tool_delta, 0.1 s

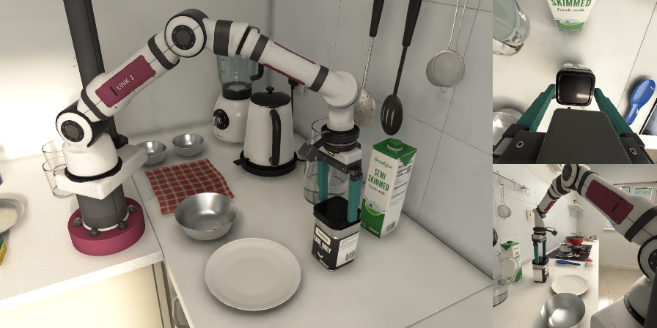R 186 475 634, 8 100 -3, 50 -6 -87, 77. Camera 618, 0 51 86, 100 0 0

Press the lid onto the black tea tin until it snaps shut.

R501501502500500500491
